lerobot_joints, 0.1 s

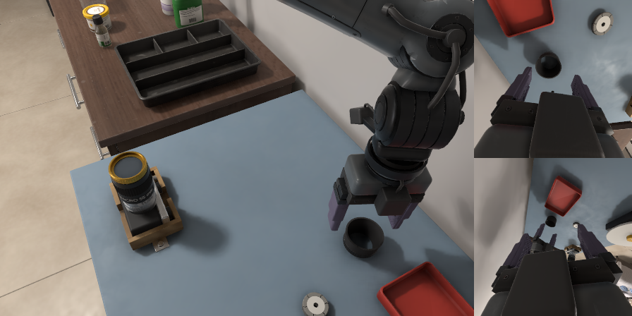R joints 46 39 -51 80 -72 -6 165, 530 -172 218, 7 53 -85, -78 -50 -37, 94. L joints 54 6 -78 48 -70 -30 7, 506 55 79, -1 0 -100, -91 42 1, 82. Torso joints 589. Base. Camera 212 -117 552, 28 59 -76, 89 -45 -1
{"right_j1.pos": 45.8, "right_j2.pos": 39.3, "right_j3.pos": -51.4, "right_j4.pos": 79.6, "right_j5.pos": -71.9, "right_j6.pos": -6.1, "right_j7.pos": 165.3, "right_grip.pos": 100, "left_j1.pos": 54.0, "left_j2.pos": 5.9, "left_j3.pos": -77.7, "left_j4.pos": 47.9, "left_j5.pos": -69.6, "left_j6.pos": -30.4, "left_j7.pos": 7.4, "left_grip.pos": 87, "t1.pos": 589.3, "forward.pos": 0.0, "left.pos": 0.0, "turn_left.pos": 0.0}

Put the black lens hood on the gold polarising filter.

{"right_j1.pos": 45.8, "right_j2.pos": 39.3, "right_j3.pos": -51.4, "right_j4.pos": 79.6, "right_j5.pos": -71.9, "right_j6.pos": -6.1, "right_j7.pos": 165.3, "right_grip.pos": 100, "left_j1.pos": 53.7, "left_j2.pos": 3.6, "left_j3.pos": -75.5, "left_j4.pos": 43.4, "left_j5.pos": -68.2, "left_j6.pos": -31.9, "left_j7.pos": 13.8, "left_grip.pos": 87, "t1.pos": 589.3, "forward.pos": 0.0, "left.pos": 0.1, "turn_left.pos": 0.0}
